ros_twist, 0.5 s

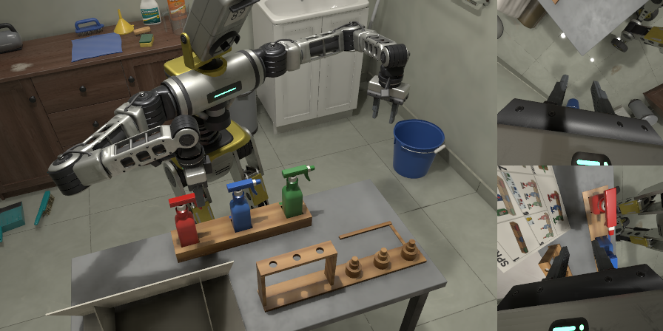R 323 -228 295, 0 0 -100, -95 31 0, 44. L 369 410 279, 0 0 -100, -94 -33 0, 44. Base. Camera 1077 -529 1101, -64 39 -67, 57 82 -6

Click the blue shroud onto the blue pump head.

right_twist: {linear: {x: 0.003, y: -0.015, z: 0.004}, angular: {x: 0.00, y: 0.00, z: 0.00}}
right_gripper: {position: 0.044}
left_twist: {linear: {x: 0.000, y: 0.000, z: 0.000}, angular: {x: 0.00, y: 0.00, z: 0.00}}
left_gripper: {position: 0.044}
cmd_vel: {linear: {x: 0.000, y: 0.000}, angular: {z: 0.000}}
